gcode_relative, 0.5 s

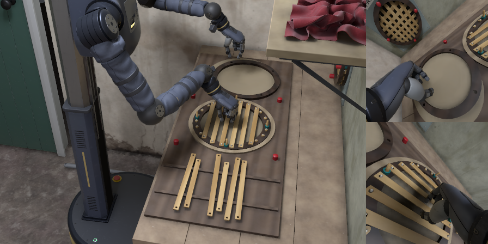R 470 21 37, -1 -14 -99, 100 -7 0, 13, tips 15 27 125, 16 65 126, 7 45 63, -10 44 56, -22 41 53. L 468 362 124, 0 0 -100, -100 6 0, 12, tips 15 -28 124, 15 -66 126, 6 -44 74, -10 -40 66, -21 -39 60. Base. Camera 541 -1525 1285, -12 76 -63, 99 15 -1

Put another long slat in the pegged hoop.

T1 G91 G1 X-3.6 Y-66.0 Z40.1 A0.0 B-0.1 C0.5 S11.9
T1 M100 (thumb) -0.1 2.2 0.1
T1 M100 (index) 0.4 0.1 -1.1
T1 M100 (middle) 0.0 -1.3 7.3
T1 M100 (ring) 0.3 -2.3 5.9
T1 M100 (little) 0.2 -0.6 3.3
T2 G91 G1 X0.0 Y0.0 Z0.0 A0.0 B0.0 C0.0 S11.9
